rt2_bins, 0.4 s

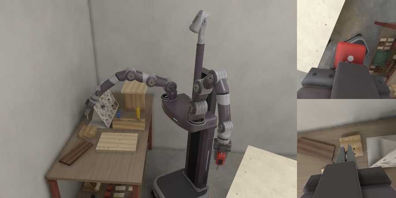R 687 -383 973, 45 -23 -87, -46 -89 0, 8. L 83 474 970, 0 0 -100, 77 -64 0, 46. Base. Camera 920 1270 1908, -38 -81 -45, -91 42 0

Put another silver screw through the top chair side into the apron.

0 108 114 199 129 128 120 254 128 128 128 128 128 128 158 128 128 128
